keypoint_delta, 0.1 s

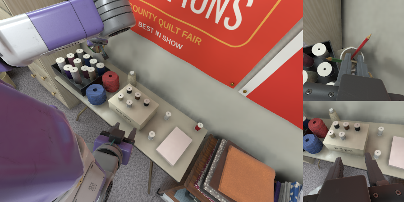R -21 457 193, 21 60 77, 97 0 -26, 48. L -232 520 718, -28 70 66, 91 -1 41, 13. Camera 667, 12 81 57, 99 -15 0

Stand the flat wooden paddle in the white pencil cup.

R500500500 L500500500514499506486500494
